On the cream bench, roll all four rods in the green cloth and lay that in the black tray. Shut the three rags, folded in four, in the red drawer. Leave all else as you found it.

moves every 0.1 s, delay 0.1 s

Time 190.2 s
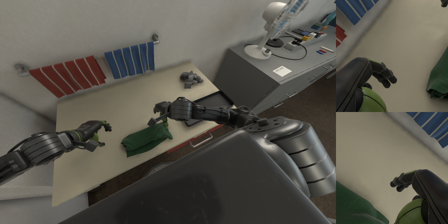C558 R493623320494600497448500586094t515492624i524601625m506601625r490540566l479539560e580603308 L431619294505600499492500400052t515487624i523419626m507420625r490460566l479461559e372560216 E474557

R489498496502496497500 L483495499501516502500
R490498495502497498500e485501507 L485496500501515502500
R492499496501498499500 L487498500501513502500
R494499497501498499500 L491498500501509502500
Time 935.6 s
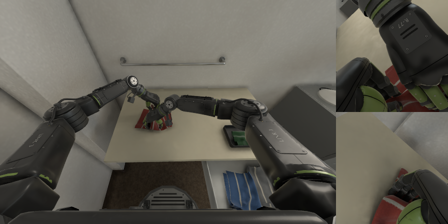C549 R481639343500600502400500500057t515511624i521582625m504582625r487583622l472584609e569570310 L481630366500600498400500500000t514467625i522453625m502452625r487453622l472451610e420570306 E500549

R497502498t500505500i500495500m500495500r500495500l500496500 L498500499501500500500
R498502499t500505500i500495500m500495500r500495500l500496500 L498499499
R498502498i500495500r500495500l500496500 L498499499
R498502498t500500501i500495500m500496500r500494500l500496500 L498500500
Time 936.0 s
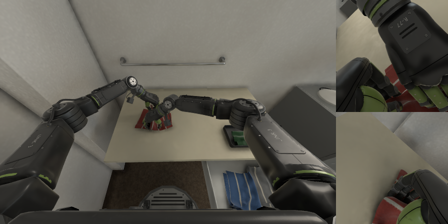C549 R480639343500600502400500500048t515513624i521576625m504576625r487576622l472578609e568570310 L480630366500600499400500500000t514467625i522453625m502452625r487453622l472451610e419570305 E500549

R497502498t500499500i500495500m500496500r500494500l500496500 L498500499
R497502499i500495500m500496500r500494500l500495500 L498499499
R498503499i500495500m500496501r500494500l500495500 L498499499
R498502498i500495500m500496500r500494500l500495500 L498500499
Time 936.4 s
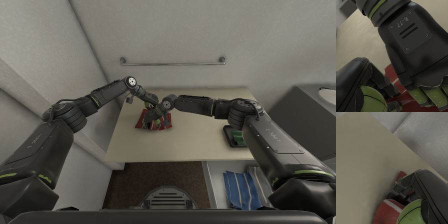C549 R479639343501600502400501500045t515511625i521570625m504571625r487569622l472574609e566570310 L479630366500600499400500500000t514467625i522453625m502452625r487453622l472451610e418570305 E500549

R498502498i500495500m500495500r500494500l500495500 L498500499
R498503498i500495500m500495500r500494500l500495500 L498499499
R498503498i500495500m500495500r500494500l500494500 L498499499
R498503498i500495500m500495500r500494500l500494500 L498500499
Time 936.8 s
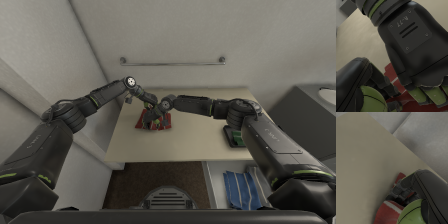C549 R477639343500600502400500500040t514510624i521565625m504565625r487561622l472567609e565571310 L478630366500600499400500499000t514467625i522453625m502452625r487453622l472451610e418570305 E500549

R498503498i500495500m500495500r500494500l500494500 L498500499
R499503498i500495500m500495500r500494500l501494500 L499499499500501500500
R499503498i500495500m500495500r500494499l501494500 L499499499
R499503498500501500500i500494500m500495500r500494499l500494500 L499500500
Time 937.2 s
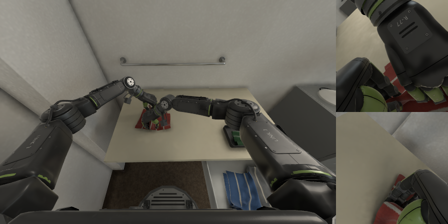C549 R476639343500600502400500500034t514510624i521559626m504559625r487554622l472560609e564571311 L477631366500600499400500500000t514467625i522453625m502452625r487453622l472451610e418570305 E500549

R499503498i500494500m500495500r500495500l500494500 L498500500
Ri500494500m500495500l500494500
Ri500494499m500495500l500495500
Ri500494499m500494500
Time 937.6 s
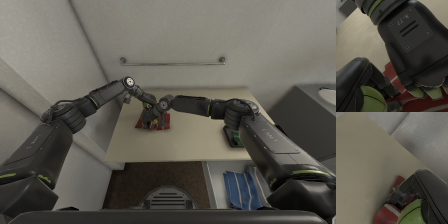C549 R475639343500600502400500501027t514511624i521553626m504554626r487548622l472553610e564571311 L476631366500600498400500500000t514467625i522453625m502452625r487453622l472451610e418571305 E500549

Rm500494500
Rt501515499i500497499m500499499
R501503499t502529496i499491497m501496498
R501503499t504540490i498487493m501494496
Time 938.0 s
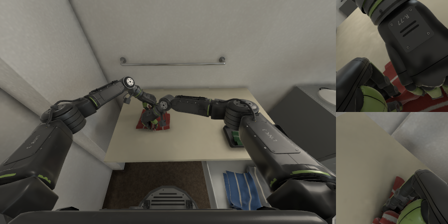C549 R475639343500600502400500501019t514512624i521546624m504547625r487547622l472549610e563571311 L476631366500600498400500500000t514467625i522453625m502452625r487453622l472451610e418571305 E500549

Rt504537489i498487493m501491496
hold
hold
Rt504529489m500492496
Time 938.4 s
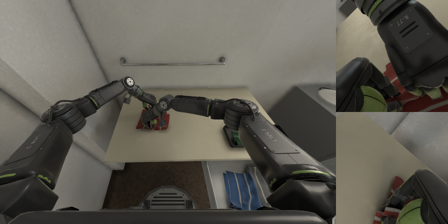C549 R475639343500600502400500501002t515529623i521544623m505546625r487547622l472549610e563571311 L476631366500600498400500500000t514467625i522453625m502452625r487453622l472451610e418571305 E500549

hold
hold
hold
hold
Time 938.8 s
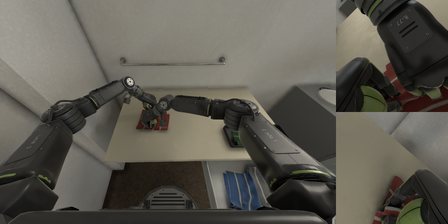C549 R475639343500600502400500501001t515529623i521545624m508546625r487547622l472549610e563571311 L476631366500600498400500500000t514467625i522453625m502452625r487453622l472451610e418571305 E500549

hold
R502501497 L500497499
R502499497499499500500 L500495499
R501495498 L500491499
R501490498 L501489498
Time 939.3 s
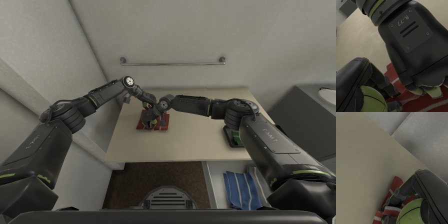C549 R475638342500600502400500500001t515530623i521545624m508547625r487547622l472549610e564571310 L476630366500600498400500500000t514467625i522453625m502452625r487453622l472451610e417570305 E500549

R502486498 L501487498
R502484499 L501486499
R501484499e502490502 L500485499e499491502
R501484498e502489502 L500486498500499500500e497491501
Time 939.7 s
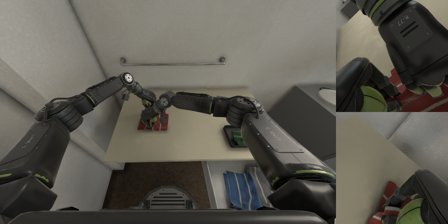C549 R475633342500600502400500500001t515530623i521545624m508547625r487547622l472549610e565568311 L476625366500600499400500500000t514467625i522453625m502452625r487453622l472451610e416568305 E500549

R501484498e501491502 L500486498
R501484498e502492501 L501486498
R501484497e502493501 L501485498
R501484497e502493501 L501485497
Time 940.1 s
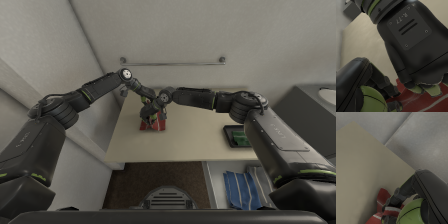C549 R476627342500600501400500500001t515530623i521545624m508547625r487547622l472549610e566564312 L476619366500600499400500500000t514467625i522453625m502452625r487453622l472451610e415565305 E500549

R501484497e502493501 L501486496
R501484496e502492501 L501486496
R501485496e501493501 L501486496
R501485497e500494501 L501486496
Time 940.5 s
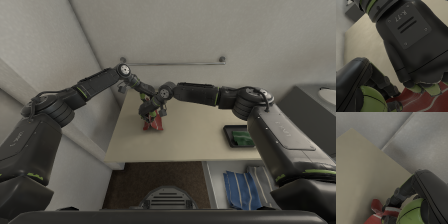C549 R476620341500600502400500500001t515530623i521545624m508547625r487547622l472549610e567560312 L476613365500600499400500500000t514467625i522453625m502452625r487453622l472451610e413562304 E500549

R501485496e501491501 L501486496
R501484496 L501486497
R501485495 L501486496
R501484495 L500486495
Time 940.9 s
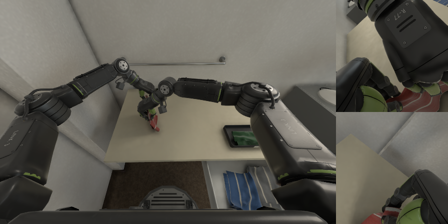C549 R476614340500600501400500500001t515530623i521545624m508547625r487547622l472549610e569556313 L476607363500600499400500500000t514467625i522453625m502452625r487453622l472451610e412559304 E500549

R501484495 L500486495
R500485495 L501486496
R501486496 L501487496
R501488496 L501490496
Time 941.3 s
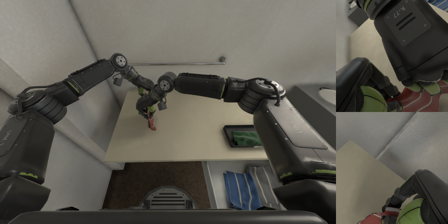C549 R475607338500600502400500500001t515530623i521545624m508547625r487547622l472550610e570552313 L476602362500600499400500499000t514467625i522453625m502452625r487453622l472451610e410557304 E500549

R501491496 L501492496
R501494497 L501494497
R501496498 L501496498
hold
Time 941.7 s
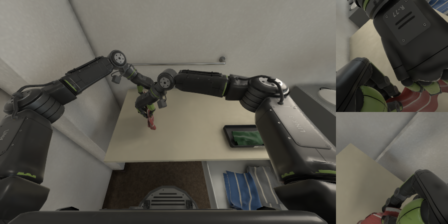C549 R476604337500600501400500500001t515530623i521545624m508547625r487547622l472550610e570550313 L476599361500600498400500499000t514467625i522453625m502452625r487453622l472451610e409555303 E500549

hold
hold
hold
hold
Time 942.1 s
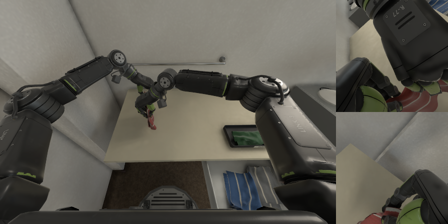C549 R476604337500600501400500500001t515530623i521545624m508547625r487547622l472550610e570550313 L476599361500600498400500500000t514467625i522453625m502452625r487453622l472451610e409555303 E500549

hold
hold
hold
hold
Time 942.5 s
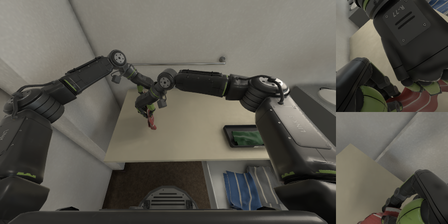C549 R476604337500600501400500500001t515530623i521545624m508547625r487547622l472549610e570550313 L476599361500600498400500500000t514467625i522453625m502452625r487453622l472451610e409555303 E500549

hold
hold
hold
hold
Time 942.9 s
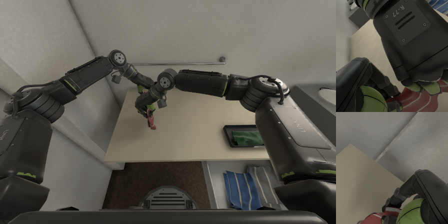C549 R476604337500600501400500500001t515530623i521545624m508547625r487547622l472549610e570550313 L476599361500600498400500500000t514467625i522453625m502452625r487453622l472451610e409555303 E500549

hold
hold
hold
hold
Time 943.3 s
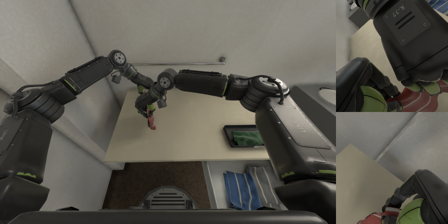C549 R476604337500600501400500500001t515530623i521545624m508547625r487547622l472549610e570550313 L476599361500600498400500500000t514467625i522453625m502452625r487453622l472451610e409555303 E500549

hold
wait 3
B495499500
B484497500
B470494499
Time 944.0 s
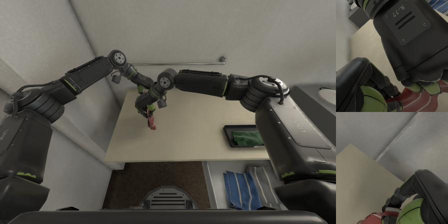C549 R476604337500600501400500500001t515530623i521545624m508547625r487547622l472549610e570550312 L476599361500600498400500500000t514467625i522453625m502452625r487453622l472451610e409555303 E500549

B457492499
B448490499
B443489499
B442489499
